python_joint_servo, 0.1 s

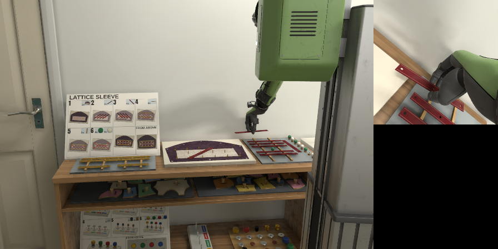R joints -56 64 53 -3 122, 59 -743 70, -1 -1 -100, 34 -94 1, 15, tips 15 31 125, 23 61 125, 6 61 125, -10 40 63. Torso joints 892. Base. Camera 222 863 548, 10 -96 -27, -100 -10 0
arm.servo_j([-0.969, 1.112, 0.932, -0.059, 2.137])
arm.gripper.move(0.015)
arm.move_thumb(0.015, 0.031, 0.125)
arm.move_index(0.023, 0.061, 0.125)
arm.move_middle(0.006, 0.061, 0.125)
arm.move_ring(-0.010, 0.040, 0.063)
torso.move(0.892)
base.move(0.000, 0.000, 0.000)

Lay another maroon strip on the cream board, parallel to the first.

arm.servo_j([-0.954, 1.137, 1.041, -0.103, 2.052])
arm.gripper.move(0.001)
arm.move_thumb(0.015, 0.034, 0.124)
arm.move_index(0.023, 0.060, 0.125)
arm.move_middle(0.006, 0.060, 0.125)
